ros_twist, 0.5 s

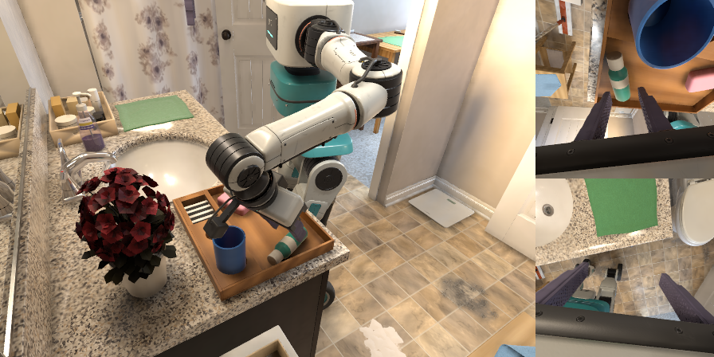R 393 -200 320, 0 0 -100, 0 -100 0, 128. L 214 613 64, -38 -36 -85, 68 -73 0, 48. Base. Camera 328 1072 514, -13 -81 -57, -99 16 0

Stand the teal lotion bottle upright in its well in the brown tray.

right_twist: {linear: {x: 0.000, y: 0.000, z: 0.000}, angular: {x: 0.00, y: 0.00, z: 0.00}}
right_gripper: {position: 0.128}
left_twist: {linear: {x: -0.001, y: -0.001, z: -0.066}, angular: {x: 0.00, y: 0.01, z: 0.00}}
left_gripper: {position: 0.026}
cmd_vel: {linear: {x: 0.000, y: 0.000}, angular: {z: 0.000}}
